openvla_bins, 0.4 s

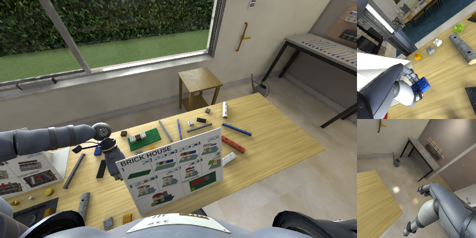R 698 -144 383, 0 62 78, 72 -54 43, 96, tips 15 -12 123, 21 106 124, 4 106 125, -13 107 122, -28 104 102. L -277 250 597, -1 62 78, -47 -69 55, 25, tips 15 -27 124, 21 -67 125, 5 -67 125, -10 -41 57, -22 -41 51. Base. Head 0 52. Camera 698, 0 -62 -78

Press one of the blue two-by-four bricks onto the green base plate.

128 128 128 128 128 128 255 128 128 128 128 128 128 128 128 128 128 128 128 128 128 128 139 101 144 128 93 82 27 128 128 128 128 128 128 128 128 128 128 126 127 128 128 128 128 128 128 128 128
